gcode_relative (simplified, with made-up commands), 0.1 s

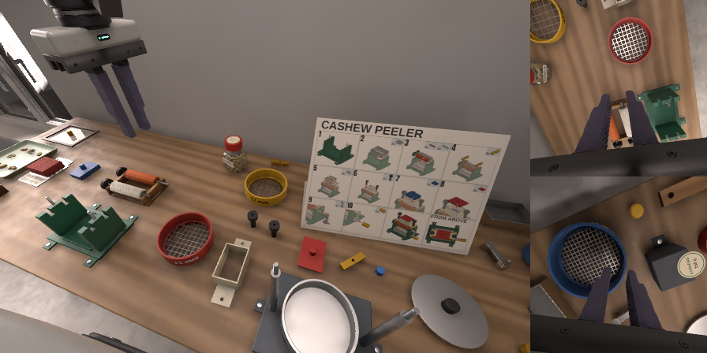R 523 -559 89, 0 0 -100, -84 53 0, 24. L 429 380 302, 0 0 -100, -99 16 0, 24. Base. Head 17 43. Camera 149 25 515, 70 22 -68, 30 -96 0

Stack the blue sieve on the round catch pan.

T1 G91 G1 X-2.5 Y1.4 Z-10.6
